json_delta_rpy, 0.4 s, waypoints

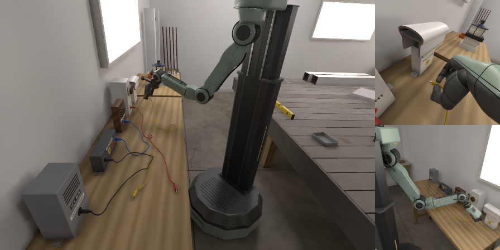R 324 -638 61, 32 -14 -94, -42 -91 -1, 0, tips 24 41 129, 25 66 131, 8 54 76, -13 52 68. Base. Camera 965 644 627, -56 -67 -49, -78 62 4

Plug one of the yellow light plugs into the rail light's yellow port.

{"arm": {"position": {"x": -35.6, "y": -65.8, "z": -20.1}, "rotation": {"roll": -0.1, "pitch": 0.1, "yaw": -9.9}, "thumb": {"thumb_x": 1.0, "thumb_y": 8.1, "thumb_z": -3.7}, "index": {"index_x": 1.3, "index_y": -8.5, "index_z": -5.0}, "middle": {"middle_x": 0.0, "middle_y": 0.0, "middle_z": 0.1}, "ring": {"ring_x": 0.0, "ring_y": 0.1, "ring_z": 0.0}}}
